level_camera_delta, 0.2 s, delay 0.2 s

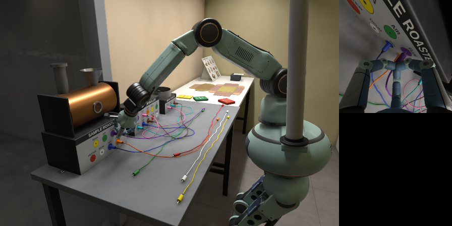R -235 437 932, -44 84 32, 17 -27 95, 1, tips 0 -7 133, 7 4 130, -6 7 133. Base. Camera 534, 0 34 94, 100 1 0

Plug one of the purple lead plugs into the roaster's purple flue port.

R481499508503500506499t500507495i496498497m509492492 B500500500
